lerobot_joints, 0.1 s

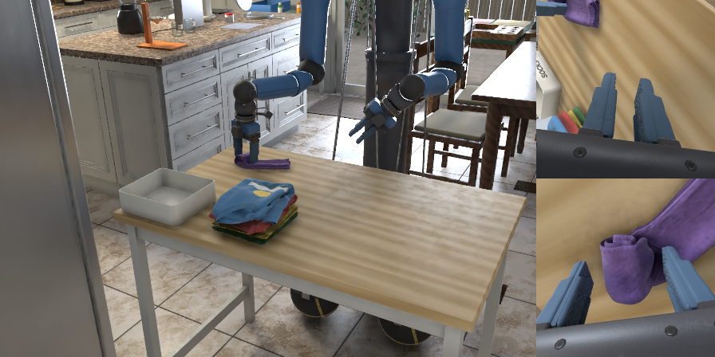R joints 17 -3 99 -3 -96 2, 400 -326 808, -2 -4 -100, 34 94 -5, 70. L joints -7 -22 122 41 -81 24, 338 37 909, 20 -68 -71, -20 68 -71, 22. Torso joints 734. Base. Camera 1888 572 1505, -80 -44 -41, -47 88 -3
{"right_j1.pos": 17.3, "right_j2.pos": -2.8, "right_j3.pos": 99.0, "right_j4.pos": -2.7, "right_j5.pos": -96.4, "right_j6.pos": 2.2, "right_grip.pos": 75, "left_j1.pos": -7.3, "left_j2.pos": -22.4, "left_j3.pos": 122.4, "left_j4.pos": 41.0, "left_j5.pos": -80.9, "left_j6.pos": 24.1, "left_grip.pos": 23, "t1.pos": 733.9, "forward.pos": 0.0, "left.pos": 0.0, "turn_left.pos": 0.0}

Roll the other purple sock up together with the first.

{"right_j1.pos": 20.3, "right_j2.pos": -3.0, "right_j3.pos": 98.6, "right_j4.pos": 1.7, "right_j5.pos": -95.5, "right_j6.pos": -0.1, "right_grip.pos": 75, "left_j1.pos": -7.3, "left_j2.pos": -22.5, "left_j3.pos": 122.4, "left_j4.pos": 41.0, "left_j5.pos": -80.9, "left_j6.pos": 24.1, "left_grip.pos": 23, "t1.pos": 733.9, "forward.pos": 0.0, "left.pos": 0.1, "turn_left.pos": 0.0}
